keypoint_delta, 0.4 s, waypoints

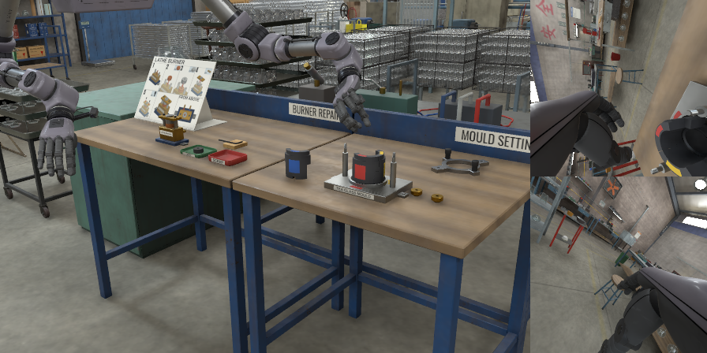R -498 411 1247, 6 95 -29, 22 -30 -93, 96, tips 15 -12 123, 26 105 124, 5 106 125, -16 106 122, -40 102 103. L 245 359 1408, 50 71 -50, 71 0 71, 33, tips 15 -23 125, 23 -71 126, 5 -71 125, -11 -40 66, -27 -38 59. Base. Camera 552, -1 33 94, 100 4 0

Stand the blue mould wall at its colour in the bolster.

R499500500 L467501483507515578539514546t500501500i500498500m500498501r500500500l500500500 B500500500
